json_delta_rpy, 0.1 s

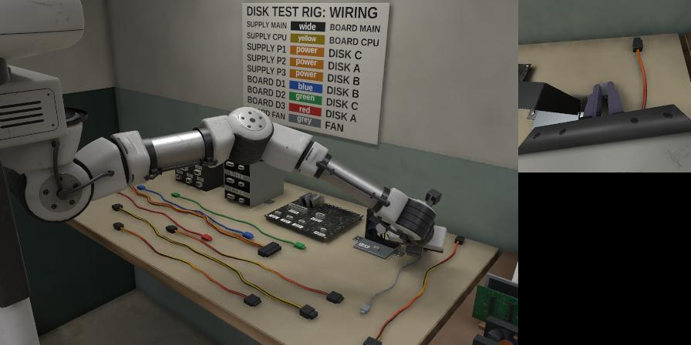R 942 -288 15, 74 24 -63, 31 -95 0, 12. Base. Camera -4 -715 549, 66 67 -34, 71 -70 0

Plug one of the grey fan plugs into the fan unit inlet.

{"arm": {"position": {"x": -2.7, "y": 0.6, "z": 11.6}, "rotation": {"roll": -0.2, "pitch": 0.9, "yaw": 2.1}, "grip": 0.00}}
